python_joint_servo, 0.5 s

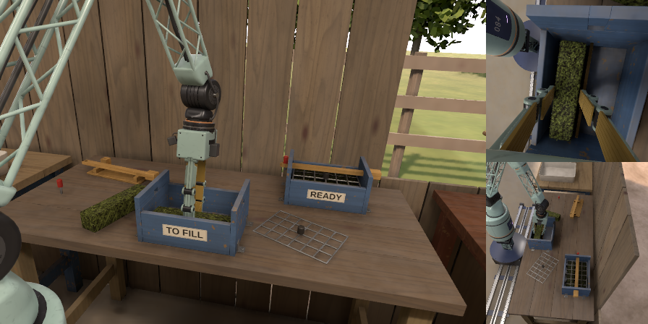R joints 22 27 127 -6 37 -107, 505 -219 87, -19 1 -98, 98 0 -19, 62. Torso joints 57. Base. Camera -301 -507 580, 92 17 -37, 19 -98 4
arm.servo_j([0.392, 0.477, 2.210, -0.102, 0.644, -1.872])
arm.gripper.move(0.062)
torso.move(0.057)
base.move(0.000, 0.000, 0.000)

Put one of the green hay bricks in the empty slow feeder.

arm.servo_j([0.383, 0.465, 2.213, -0.116, 0.649, -1.859])
arm.gripper.move(0.065)
